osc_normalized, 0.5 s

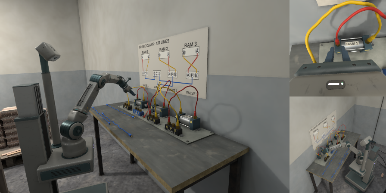R 586 509 131, 67 16 -72, 23 -97 0, 24. Base. Camera 242 -1088 429, 27 94 -20, 96 -29 -4

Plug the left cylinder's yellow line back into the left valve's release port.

[-0.671, -0.312, 0.198, -0.071, 0.047, 0.017, 0.57, 0.000, 0.000, 0.000]
